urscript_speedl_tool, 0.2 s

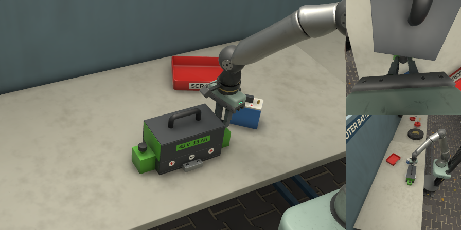R 214 994 1218, 0 100 1, -67 -1 75, 23. Camera 1918, 4 63 78, 100 -6 0

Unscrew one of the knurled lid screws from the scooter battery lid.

speedl(in_tool([-0.005, -0.009, 0.000, 0.01, 0.04, 1.94]), a=5)
rq_move(167)
